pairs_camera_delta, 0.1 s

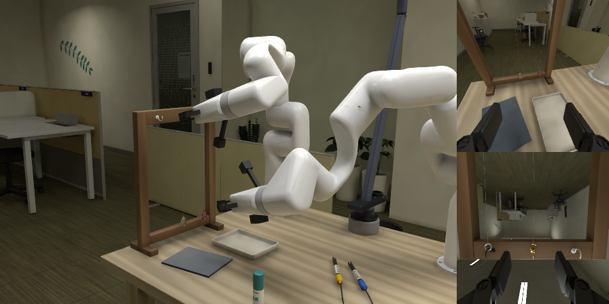R -101 -105 1258, -70 15 69, -68 14 -72, 66. L 20 142 1184, -51 15 85, 84 -11 53, 89. Camera 540, 0 -98 -19

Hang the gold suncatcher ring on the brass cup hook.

R: position x=+28 y=-12 z=-29 rotation rx=+0.0 ry=+0.0 rz=+0.2 grip=+22 | L: position x=+0 y=+0 z=+0
